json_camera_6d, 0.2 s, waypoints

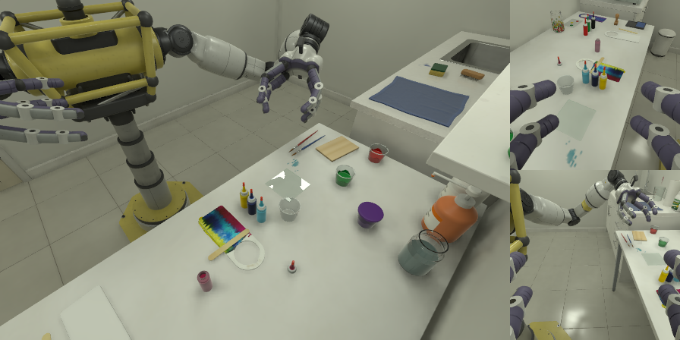R -504 -165 645, 73 -21 65, 65 51 -57, 202, tips 29 -117 235, 29 116 235, -29 116 235, -29 -116 235. L 102 -214 829, -35 91 -23, -92 -28 28, 127, tips 29 81 235, 29 -71 235, -29 -71 235, -29 71 235. Camera 673, -1 -72 -70
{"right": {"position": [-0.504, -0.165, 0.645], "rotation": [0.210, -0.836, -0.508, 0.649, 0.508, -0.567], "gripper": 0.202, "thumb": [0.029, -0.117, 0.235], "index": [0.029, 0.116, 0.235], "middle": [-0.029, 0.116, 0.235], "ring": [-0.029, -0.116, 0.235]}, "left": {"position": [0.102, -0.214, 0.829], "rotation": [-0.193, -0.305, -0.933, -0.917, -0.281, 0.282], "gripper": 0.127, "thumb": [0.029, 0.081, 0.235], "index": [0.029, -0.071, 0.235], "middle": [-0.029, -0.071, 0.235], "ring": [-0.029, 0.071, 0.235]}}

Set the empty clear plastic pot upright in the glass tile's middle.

{"right": {"position": [-0.504, -0.165, 0.644], "rotation": [0.208, -0.835, -0.509, 0.647, 0.508, -0.569], "gripper": 0.202, "thumb": [0.029, -0.117, 0.235], "index": [0.029, 0.116, 0.235], "middle": [-0.029, 0.116, 0.235], "ring": [-0.029, -0.116, 0.235]}, "left": {"position": [0.114, -0.174, 0.811], "rotation": [-0.227, -0.308, -0.924, -0.895, -0.307, 0.322], "gripper": 0.108, "thumb": [0.029, 0.071, 0.235], "index": [0.029, -0.059, 0.235], "middle": [-0.029, -0.059, 0.235], "ring": [-0.029, 0.059, 0.235]}}
